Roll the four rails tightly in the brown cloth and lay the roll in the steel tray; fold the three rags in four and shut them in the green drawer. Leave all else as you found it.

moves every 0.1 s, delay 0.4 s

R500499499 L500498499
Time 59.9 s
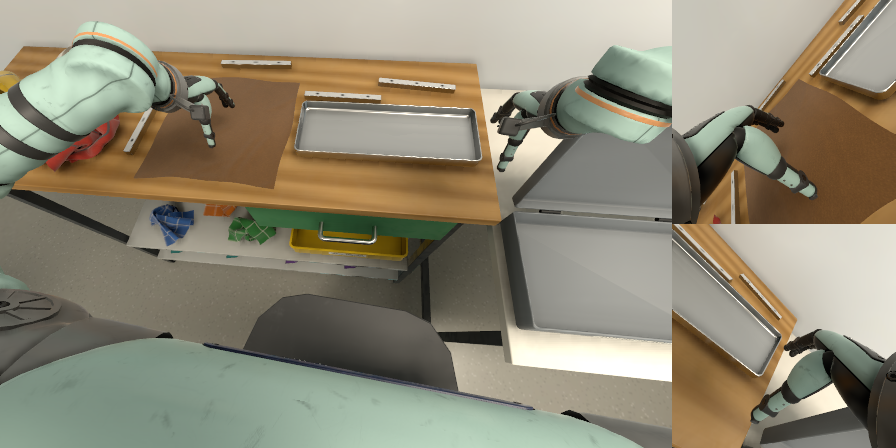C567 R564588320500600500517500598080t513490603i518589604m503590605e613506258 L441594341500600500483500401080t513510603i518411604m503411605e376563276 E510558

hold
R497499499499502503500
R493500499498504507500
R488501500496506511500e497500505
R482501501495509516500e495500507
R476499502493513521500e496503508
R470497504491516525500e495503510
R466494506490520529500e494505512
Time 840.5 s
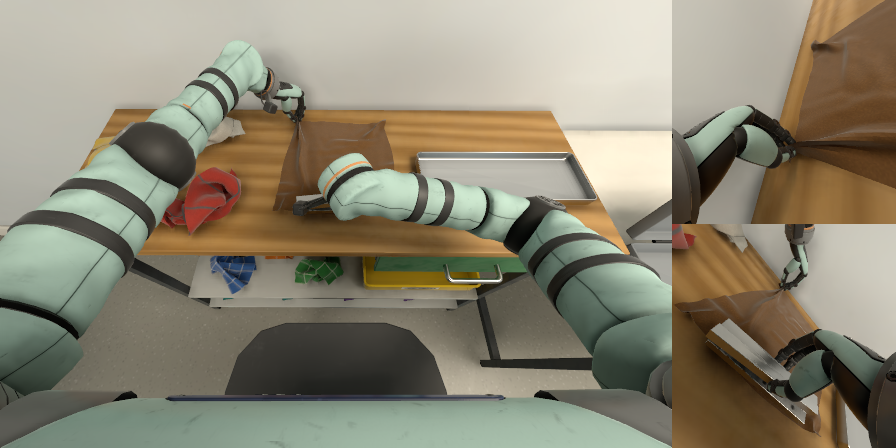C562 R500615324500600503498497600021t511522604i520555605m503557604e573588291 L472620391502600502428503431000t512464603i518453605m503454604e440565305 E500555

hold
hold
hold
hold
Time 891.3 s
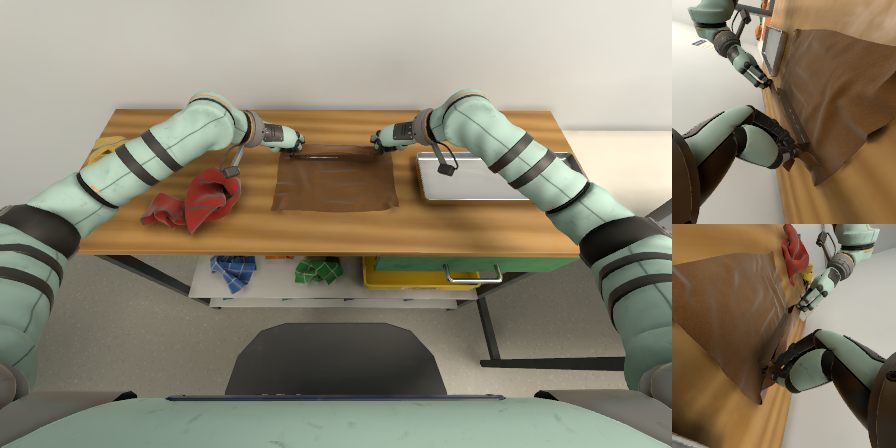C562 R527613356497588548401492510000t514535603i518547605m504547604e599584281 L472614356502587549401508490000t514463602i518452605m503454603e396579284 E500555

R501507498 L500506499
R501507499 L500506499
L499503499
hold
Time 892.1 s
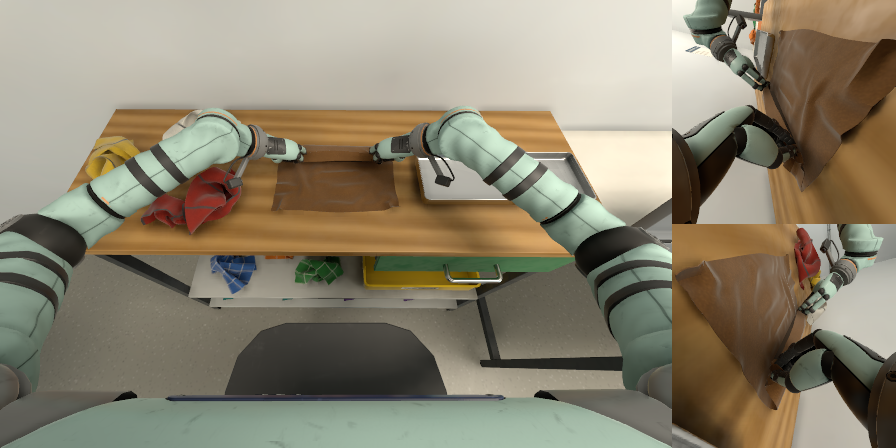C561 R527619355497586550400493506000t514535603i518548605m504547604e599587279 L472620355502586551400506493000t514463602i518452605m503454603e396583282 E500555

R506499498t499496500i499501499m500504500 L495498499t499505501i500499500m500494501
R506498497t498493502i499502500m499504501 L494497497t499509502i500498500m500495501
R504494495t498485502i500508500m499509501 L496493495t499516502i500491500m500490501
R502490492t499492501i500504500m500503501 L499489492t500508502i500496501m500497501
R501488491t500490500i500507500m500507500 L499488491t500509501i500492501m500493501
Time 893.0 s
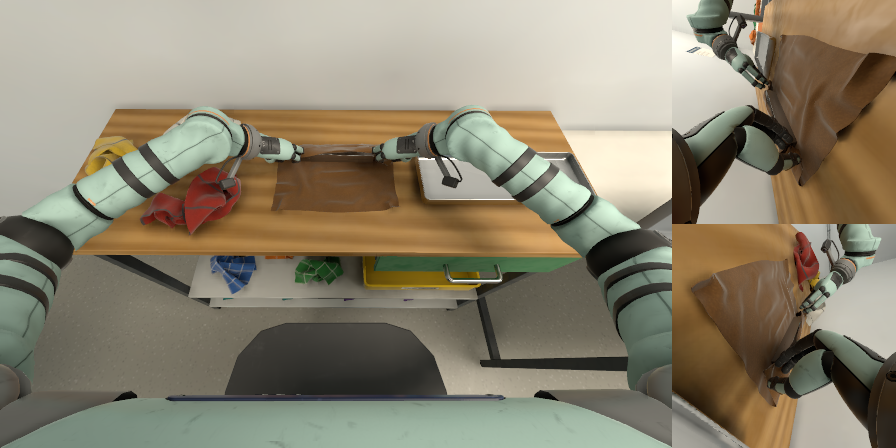C562 R530616352497586550400494506018t513524604i518554605m503554605e602585277 L470616352502586551400506493017t513476605i518446605m503445605e393581280 E500555

R500497498 L500497497
hold
hold
R500498498 L500498498499500500500
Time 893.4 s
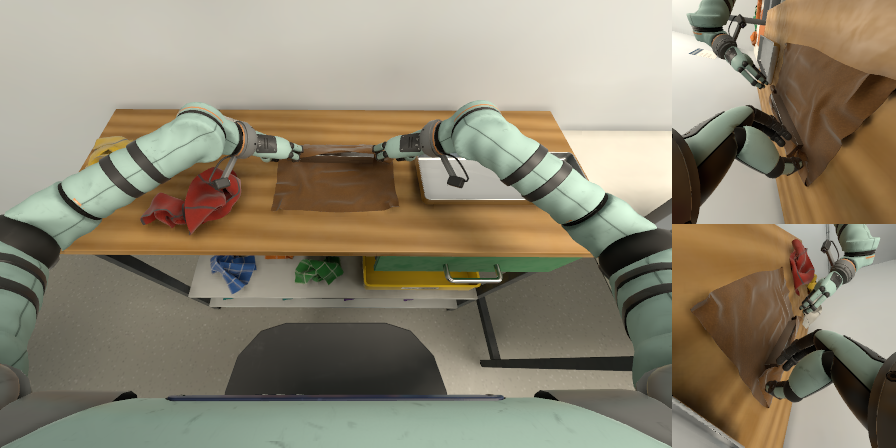C561 R530613349498586550400494506027t513519604i518560605m503559605e604584276 L469613349502586551400506493028t513481604i518440605m503440605e391579280 E500555

R500497491495502501500 L500498491494499499500i500499500
R499497483489503501500t500499500i500501500m500501500 L499497483489497499500m500499500
R498497479486503501500 L498497479487497499500
R499497479486504501500 L499497478486497498500t500501500i500499500
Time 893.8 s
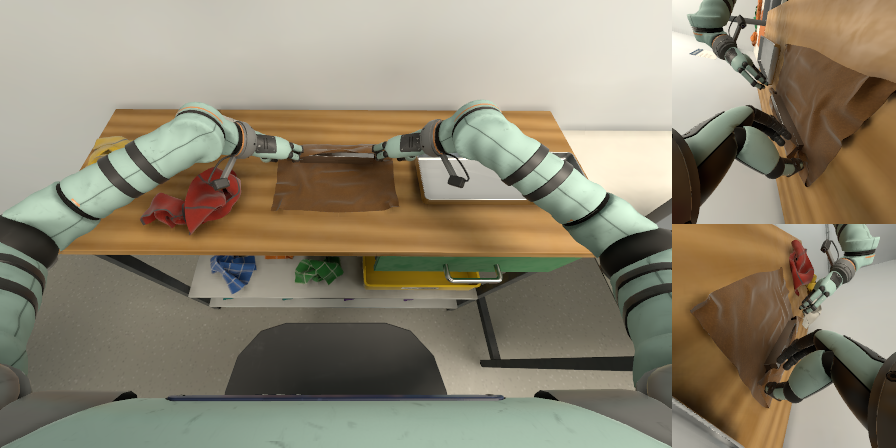C562 R530613349497587550400494506029t512518604i518560605m503560605e604584276 L469613349502586550400506493030t512482604i518440605m503439605e391579279 E500555

R499497480486504501500 L499497479486496498500
R499498481486503501500 L499498480487496499500
R499501483488503501500 L499501482488497499500
R499504485490503501500e499502499 L499504484489497499500
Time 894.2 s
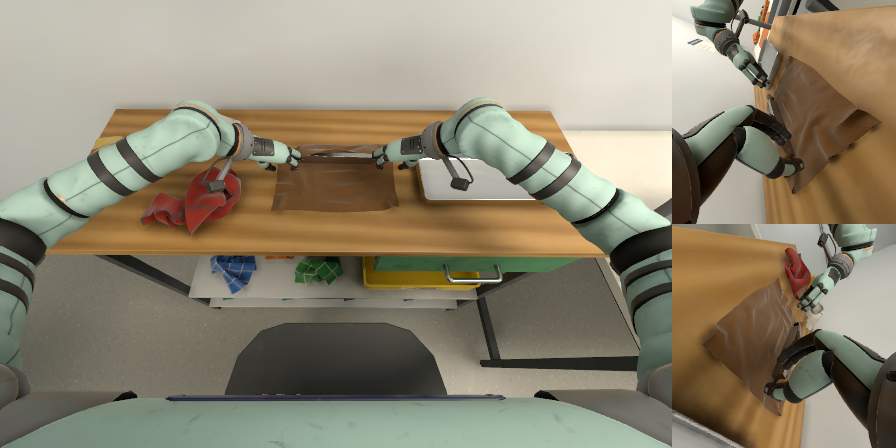C561 R529612342498593536401493511031t512518604i518561605m503561605e606581277 L469612342502593536401506488031t513482604i518439605m503439605e389576279 E500555

R499505487491503501500 L499505485491497499500
R499505487491503500500 L499505485491497500500
R499505487491503500500 L499505485491497500500
R500505488491503500500 L500505487492498500500
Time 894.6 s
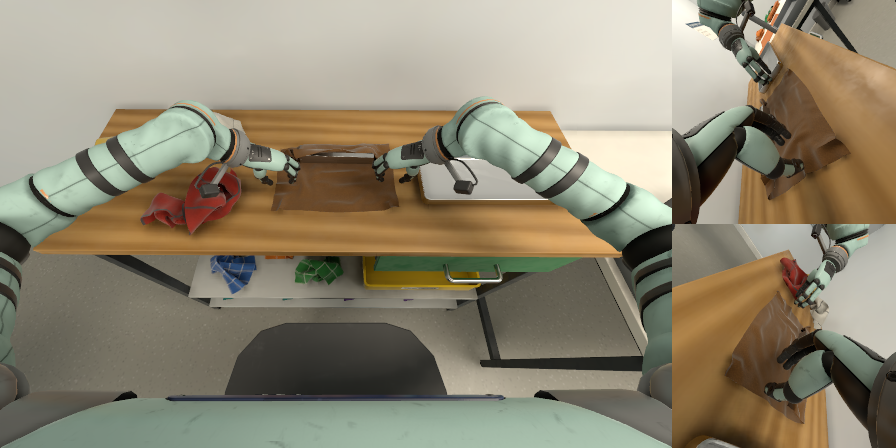C561 R529613333498599516402495519031t512518604i518561605m503561605e608579277 L468614332502599516402505481032t512483604i518438605m503438605e386573279 E500555

R500503492 L500503491494499500500
hold
hold
hold
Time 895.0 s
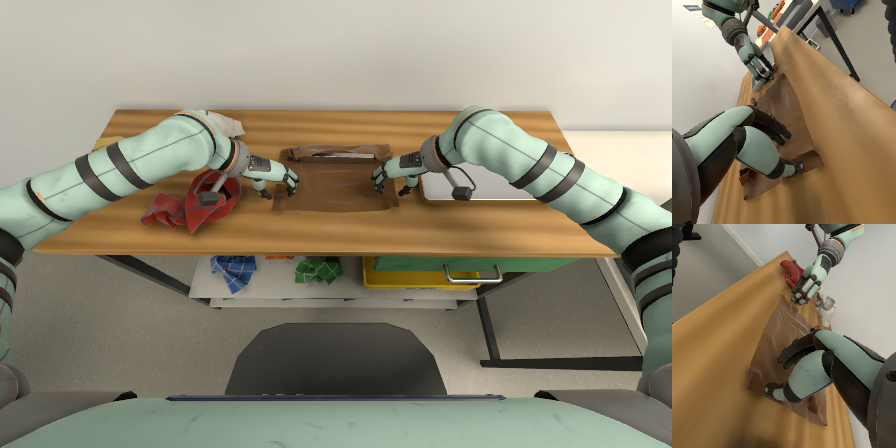C561 R529616327498600502403497524031t512518604i518561605m503561605e608579276 L468617326502600503403503476032t512483604i518438605m503438605e386573278 E500555

R501494509503498500500 L500494510504502500500
R502490519506497500500 L500490521507503500500t500499500i500501500
R502490523507496500500 L499489525508503500500
R502490523508496500500 L499489525508504500500t500498500m500501500
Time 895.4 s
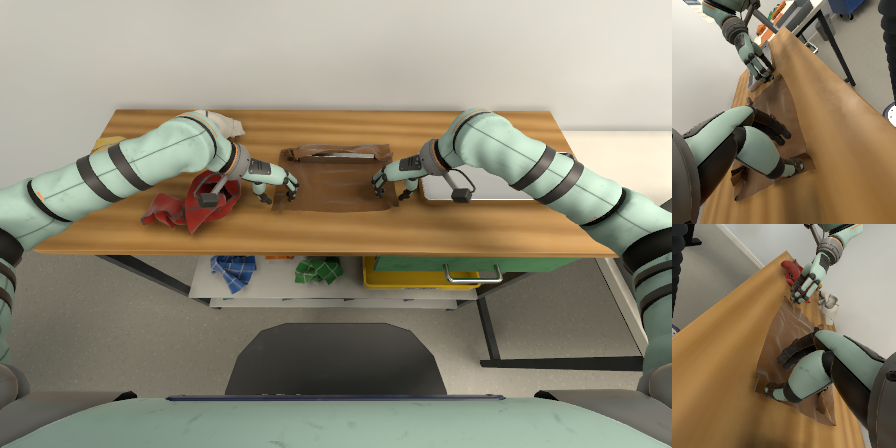C561 R528617327498600501403498524031t512518604i518561605m503561605e608579276 L468617325502600500403502476032t512483604i518438605m503438605e385573278 E500555

R502490523508496500500i500499500m500499500 L499489524508504501500t500499500
R502490522508497499500 L499489523508503501500
R502494520508497499500 L499493521508503501500t500501500
R502498518508497499500 L500498519508503501500
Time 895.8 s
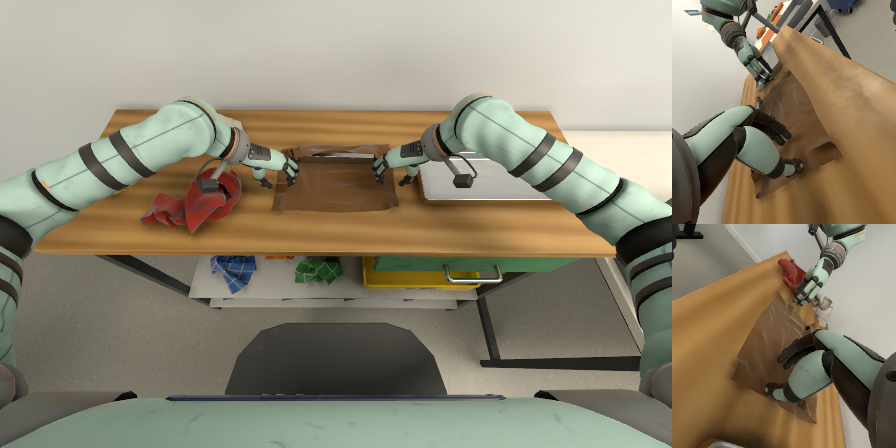C561 R529613337498599511402496518031t512518604i518561605m503561605e605578279 L468613336503599511402505482030t513482604i518439605m503439605e388572281 E500555

R502500518508497499500 L500499519508503501500
R502500517508497500500 L500499518508503500500
R502500517508497500500 L500499518508503500500
R502500516508498499500 L500499516508502501500
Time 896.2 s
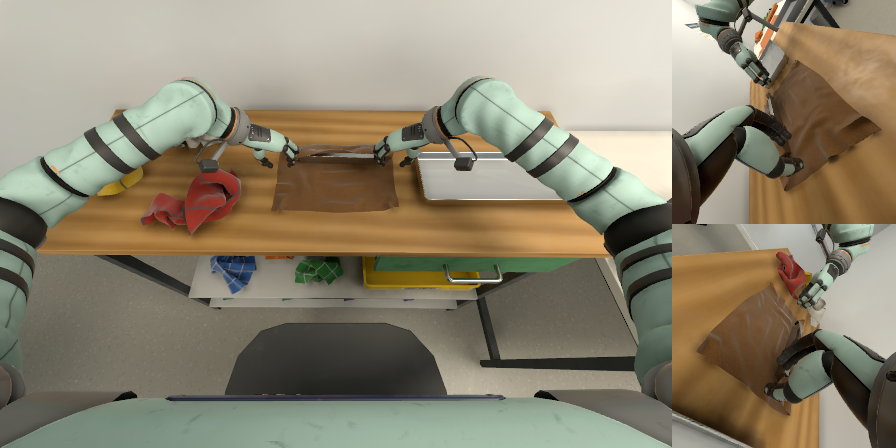C561 R530611346498598520401495513030t512518604i518560605m503561605e603577282 L467611345502598521401505487030t513482604i518439605m503439605e391572284 E500555

R501499509505499499500 L500499509505501501500
L500499502
R500498499501500500500
hold
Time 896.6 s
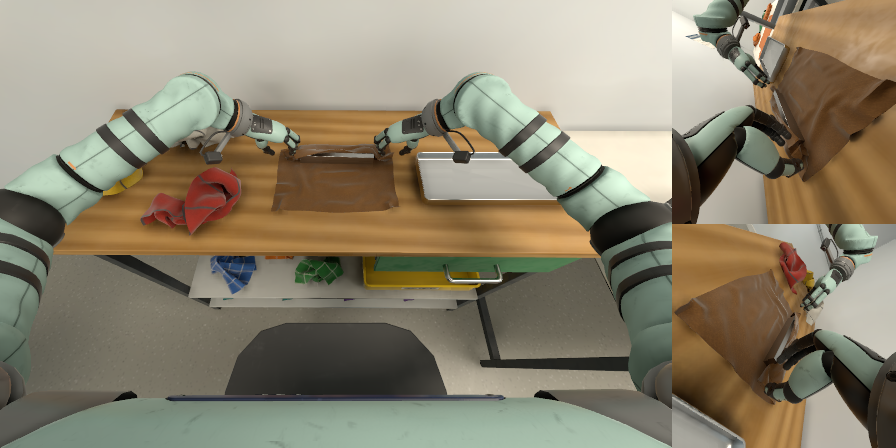C561 R531612354497595531400495508030t512518604i518560605m503560605e600579284 L468611354503595532400506492030t512482604i518439605m503439605e394574286 E500555

R500499499500501500500 L500498499500499500500t500499500
R500499499498506502500t500501500 L500499500499493498500
R500499500497511503500t501500500 L501499500498486496500i500501500
R499499500497514504500t501504500i500498500m500499500 L501499500497483496500
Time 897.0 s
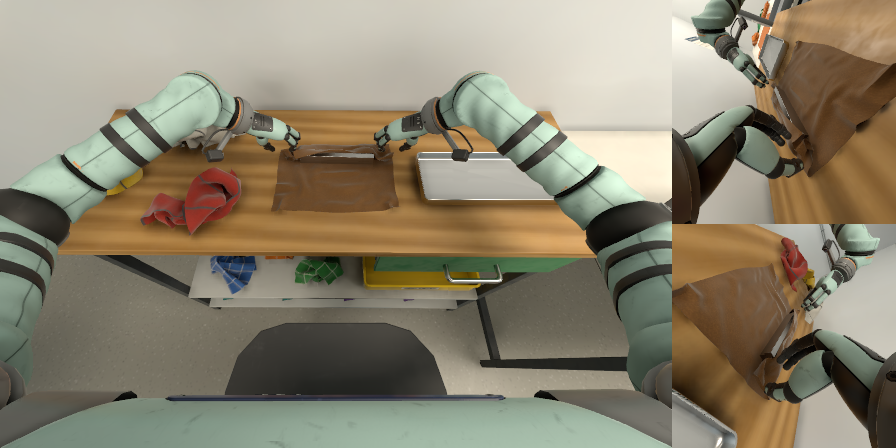C561 R531612356498594535400495507030t512518604i518560605m503560605e599579284 L468611356502594534400505493030t512482604i518439605m503439605e395574286 E500555

R499499500497514504500t500501500i500499500 L500499500497483496500
R500499500497514504500t500504500i500498500m500499500 L500499500497483495500m500501500
R500499500496514504500t499500500i501500500 L501499501497483495500i500501500
R499499500496514504500i501500500 L501499501497483496500t500499500
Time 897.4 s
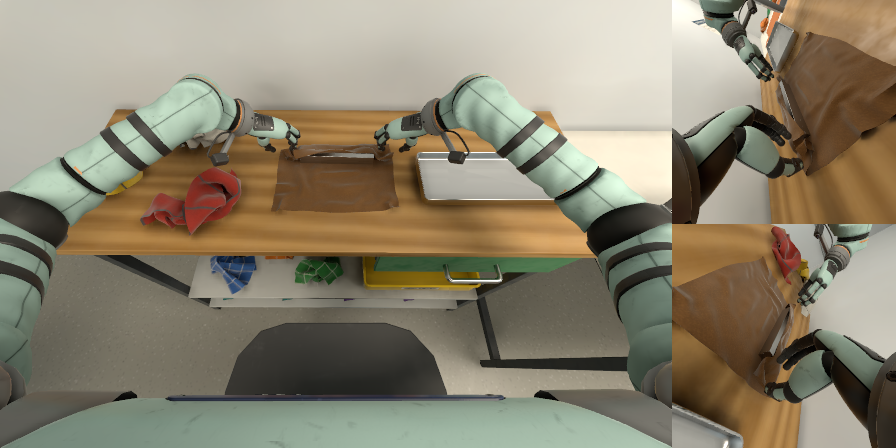C561 R531612356498595532402492519030t513518604i518560605m503560605e600580283 L468611356501595532403509478029t513482604i518440605m503439605e395575286 E500555

R499500500497514504500i500501500 L500499500497483496500
R500499500497514504500t500499500i499500500 L500499500497483495500m500501500
R500499500497513504500 L501499500497483495500
R499499500496514504500t501505500i500497500m500499500 L501499500497483496500t500499500
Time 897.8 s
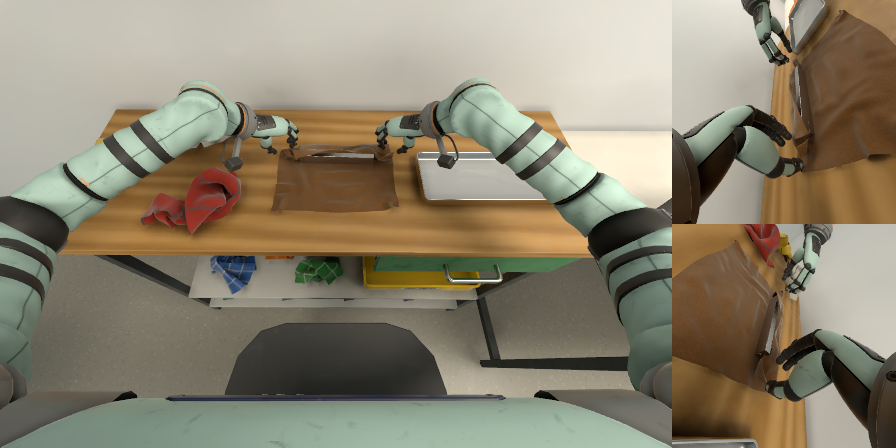C561 R531612357499596526409488540026t513521604i518559605m503559605e600581282 L468611357500596527413513453028t513482604i518440605m503440605e394576285 E500555

R499499501496514504500t500501500i500499500e494508500 L500499501497483496500i500501500
R499499501497514504500t501504500i500498500m500499500 L500499501497483496500
R500500500497514503500t500499500i500501500 L500499500497483496500
R500499500497514503500 L501499500497483496500t500499500m500501500
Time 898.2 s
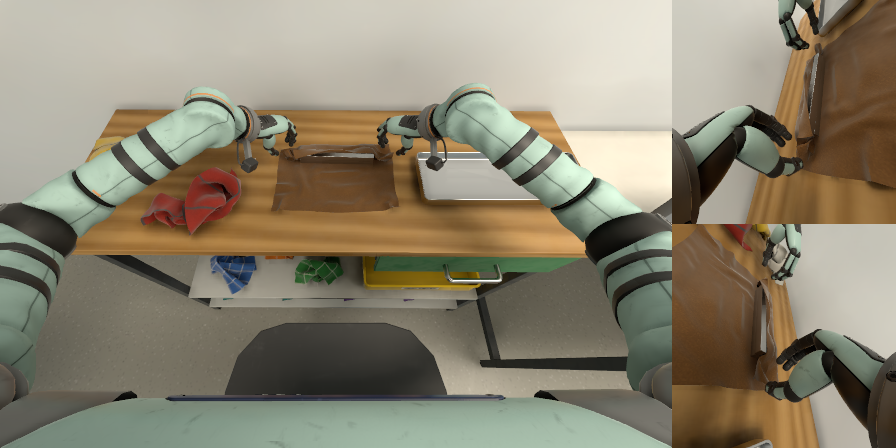C561 R531613357498598521422485561026t512520604i517559605m503559605e600582281 L468612357500598522431516429027t513481604i518441605m503441605e396579284 E500555

R499499500497513504500i500501500m500499500 L501499500497483496500i500501500
R499499500497513504500i500499500 L500499500497483496500
R500500500497513503500i500499500 L500500501498484496500
R500503500498508502500 L500503500499490498500
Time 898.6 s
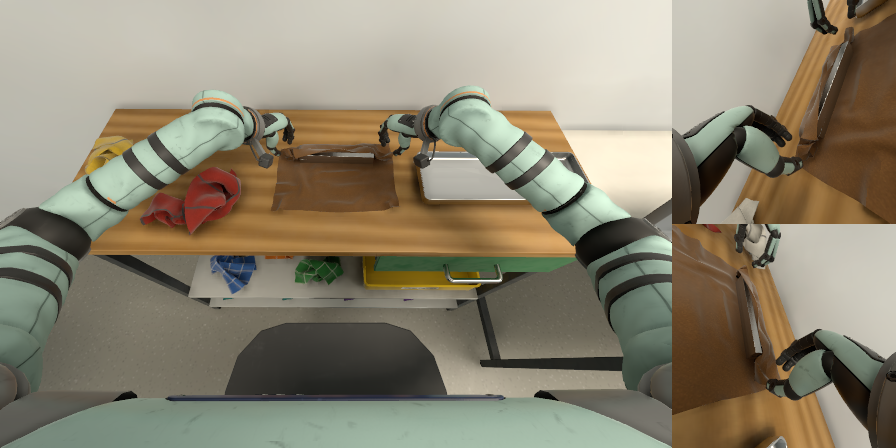C562 R531613357497599516436485575023t513522604i518558605m503558605e598585281 L468612357501598517450516415026t513480605i518442605m503441605e398582284 E500555

R499507500 L500506500
R499508500 L501508500
R500508500500500500500 L501508500500500500500
R500508500 L500507500
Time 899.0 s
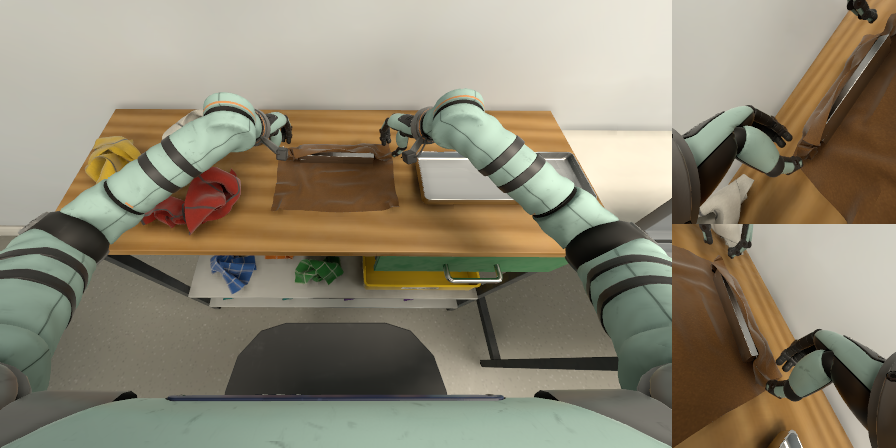C562 R530613358494599513453486587024t513521604i518557605m503557605e596587281 L468612358504599514473514405024t513480605i518443605m503442605e402585285 E500555

R500508500 L500507500
R499504499
L500500499
hold
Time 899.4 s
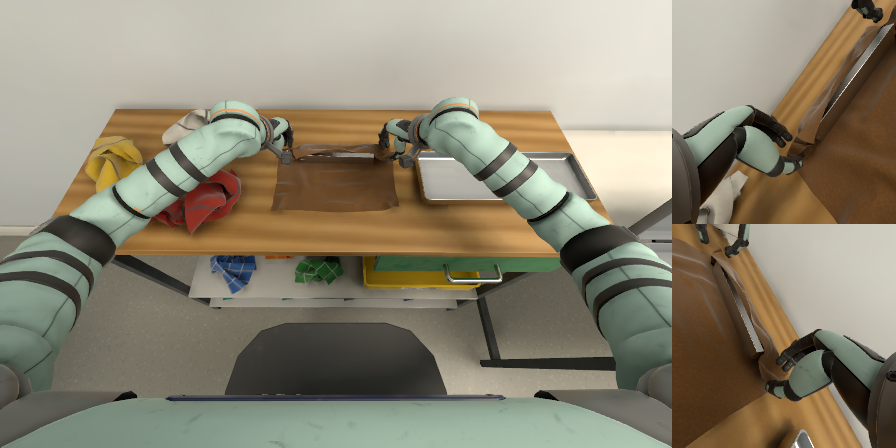C562 R530618358493599512453486587024t513521604i518557605m503557605e595589280 L469616359503599514474514404024t513479605i518443605m503442605e403587284 E500555

hold
R500499499t500502500i500498500m500498500 Lt500497500i500503500m500503500
Rt500503500m500499500 Li500502500m500501500
R500500499t501507498i500496499m500498499 L500498500t500492498i500505499m500503499
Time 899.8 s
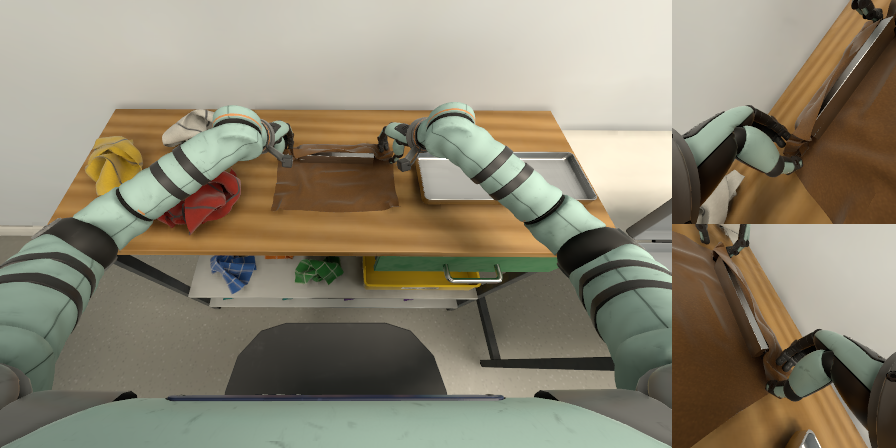C562 R530620358493599512453486587024t513521604i518557605m503557605e594590280 L469618359503599514474514404024t513479605i518443605m503442605e404588283 E500555

Rt500503500i500496500m500496500 Lt500496500i500504500m500504500
Rt500503500i500496500 Lt500497500i500505500m500505500
Rm500496501 Lt500499501
Rt500502500i500496500m500496500 Lt500497500i500505500m500505500
Rt500503500i500496500m500495500 Lt500496500i500505500m500505500
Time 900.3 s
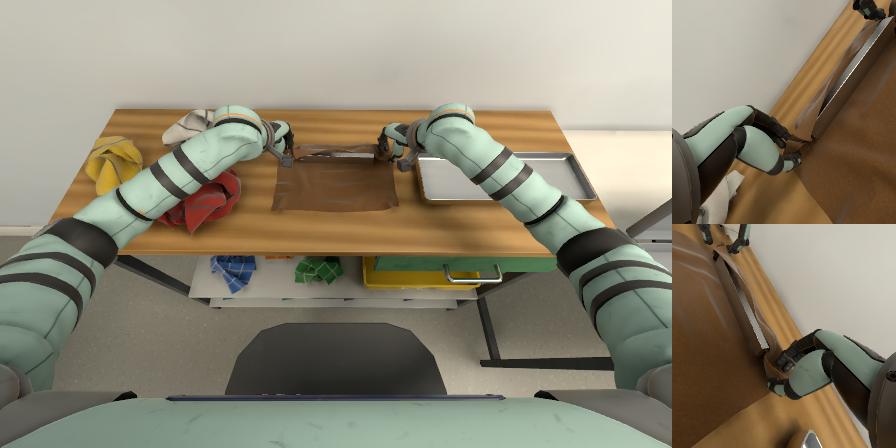C562 R530620358493599512453486587016t513526603i517554605m503555605e594590280 L469618359503599514474514404015t513474604i518447605m503445605e404588284 E500555

Ri500496500m500495500 Lt500496500i500505500m500505500
Rt499503500i500496500m500495500 Lt500496500i500505500m500505500
Rt499503500i500496500m500495500 Lt500496500i500505500m500505500
Ri500495500m500495500 Lt500496500i500506499m500505500
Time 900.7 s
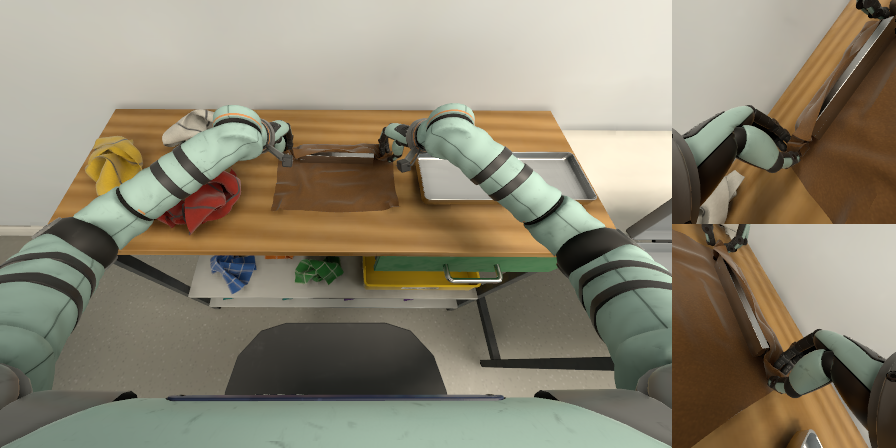C562 R530620358493599512453486587011t513527604i517550605m503551605e594590280 L469618359503599514474514404009t513472604i518451605m503450605e404588284 E500555

Rt500503501i500495500m500495500 Lt500496500i500506498m500505500
Rt500503501i500495500m500495500 Lt500495500m500505500
Rt500505500i500494498m500495499 Lt500494500
Rt500508499m500496499 Lt500492499
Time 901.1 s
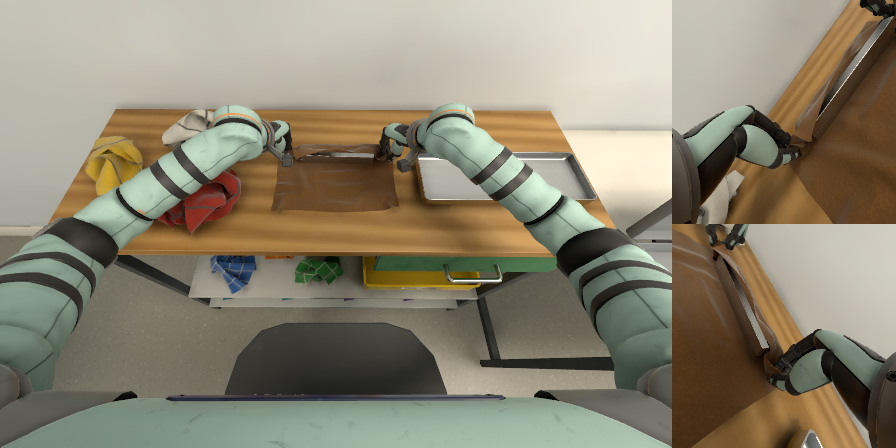C562 R530620358493599512453486587002t512531604i517546605m503545605e594590280 L469618359503599514474514404000t513468605i518456606m503456605e404588284 E500555

Rt501508499i500498500m500498499 Li499502499m500502499
Rt501511496i499495498m500496498 Lt501488496i498508497m501504498
Rt502517494i498490496m501494497 Lt502482494i498512496m501506497
Rt502520492i498488495m501492496 Lt502482493i498513495
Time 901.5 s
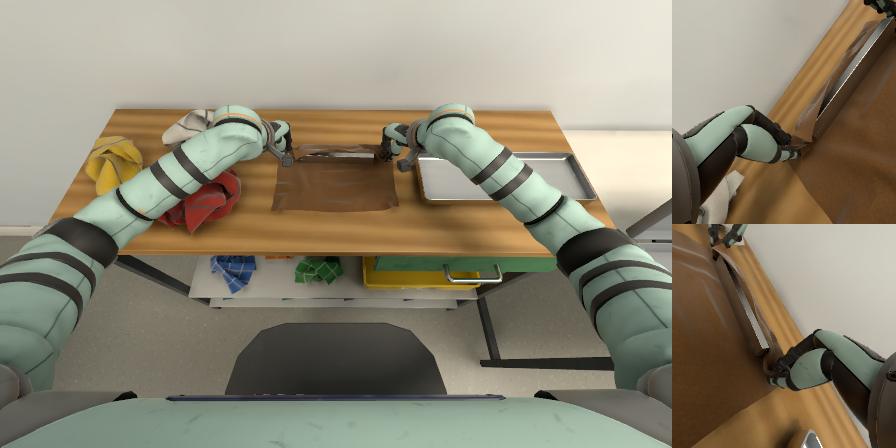C562 R530620358493599512453486587000t512530606i518542605m503540606e594590280 L469618359503599514474514404000t512467606i519458605m503461606e404588284 E500555

Rm501493497 Lm500505497
R500498499t503520493 Lt503482493
R500494499 L499495499
R501489499 L499492498
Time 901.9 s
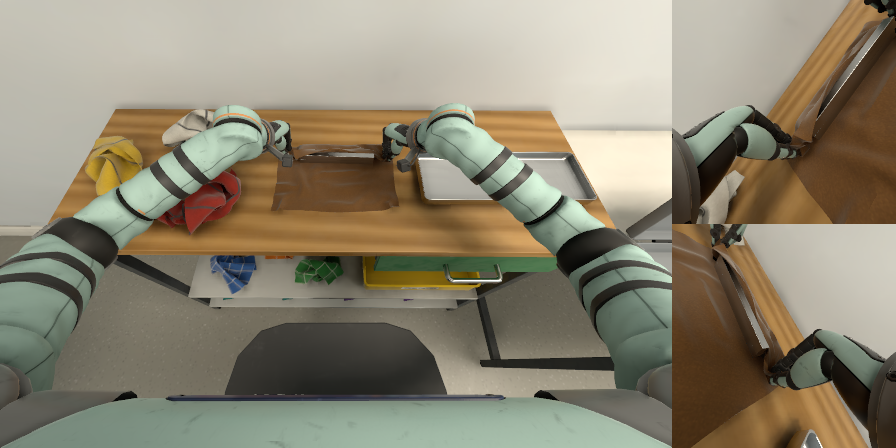C562 R530620358493599512453486587000t512531606i517541605m503540606e594590280 L469618359503599514474514404000t512465606i518458606m504463605e404588284 E500555

R502488499 L499490498
R502488499 L499490498
R502489499 L499491498
R502490499 L499492498
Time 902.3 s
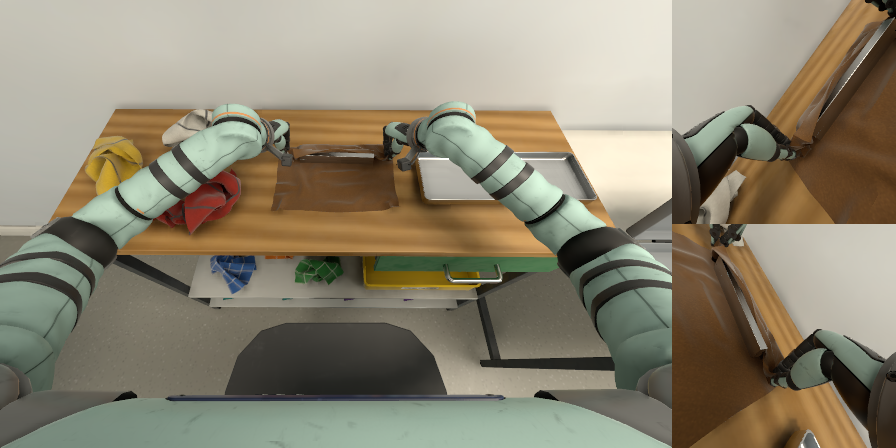C562 R530618358494599512453486587000t510530606i514541605m502539606e595589280 L468617359503599514474514404000t510465605i515457605m503464604e404587284 E500555

R502490498 L499492497
R502491498 L499492497
R501494499 L499494498
R501497499
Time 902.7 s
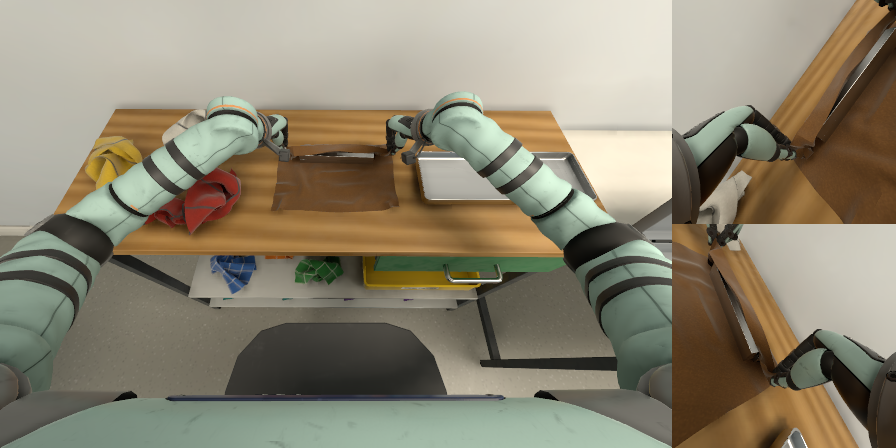C562 R531615358493599512453486587000t510530606i514541605m502539606e596588281 L468614359503599514474514404000t510465605i515457605m503464604e403586284 E500555

hold
hold
hold
R500498496503501501500 L499499496503500499500
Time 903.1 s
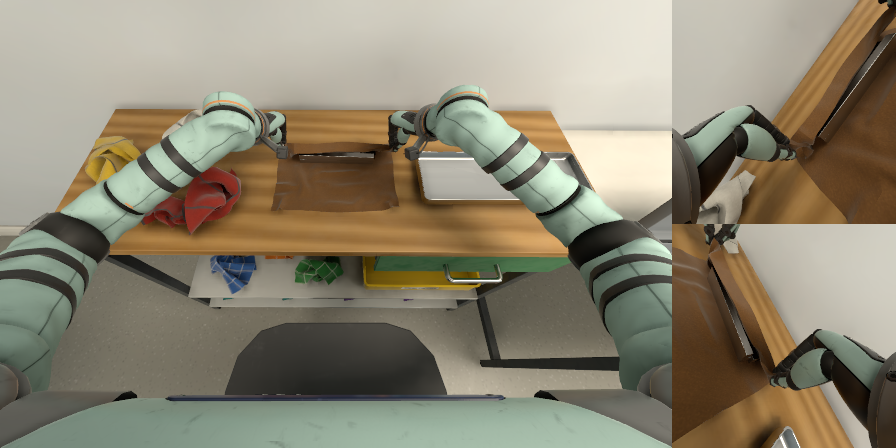C562 R532612358493599512453486587000t510530606i514541605m502539606e597586281 L468612358503599514474514404000t510465605i515457605m503464604e402585284 E500555

R501498493505502502500 L499499493506500498500
R502498492506502503500 L498499492507500498500
R501498492506502503500 L498498492507500498500
R501499492506502503500 L498499492506500499500
R501499493506502503500 L499500493506500499500
